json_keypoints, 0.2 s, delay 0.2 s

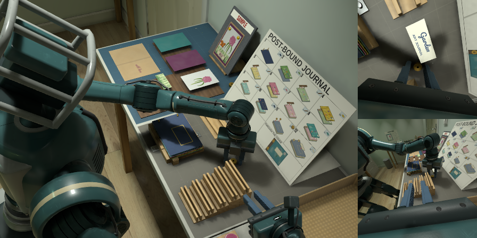R 448 -275 182, 1 95 -30, 100 1 4, 18. L 540 -40 17, 0 1 -100, 82 -57 -1, 34. Base. Camera 63 -718 1021, 28 65 -71, 92 -39 0
{"right": {"points": [447.2, -388.9, 218.8, 428.8, -274.7, 181.7, 467.0, -274.5, 183.2]}, "left": {"points": [539.5, -41.3, 137.5, 562.1, -54.8, 17.3, 517.9, -24.2, 17.6]}, "base": [0.0, 0.0, 0.000]}

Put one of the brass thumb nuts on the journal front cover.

{"right": {"points": [447.2, -389.0, 218.7, 428.8, -274.7, 181.7, 467.0, -274.5, 183.2]}, "left": {"points": [539.1, -41.3, 132.9, 547.9, -45.3, 12.8, 531.4, -34.0, 12.9]}}
